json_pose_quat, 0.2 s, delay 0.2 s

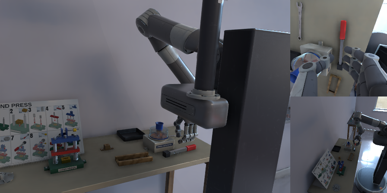R 418 -139 99, 22 4 -97, -97 -11 -22, 27, tips 0 -26 176, 30 24 178, 0 24 178, -30 24 178. Base. Camera -539 572 558, 88 -44 -20, -43 -90 5
{"arm": {"position": [0.418, -0.139, 0.099], "rotation": [0.090, -0.742, 0.661, -0.069], "gripper": 0.027, "thumb": [0.000, -0.026, 0.176], "index": [0.030, 0.024, 0.178], "middle": [0.000, 0.024, 0.178], "ring": [-0.030, 0.024, 0.178]}, "base": [0.000, 0.000, 0.000]}

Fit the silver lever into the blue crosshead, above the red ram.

{"arm": {"position": [0.422, -0.144, 0.071], "rotation": [0.085, -0.740, 0.663, -0.076], "gripper": 0.028, "middle": [0.000, 0.025, 0.178]}}
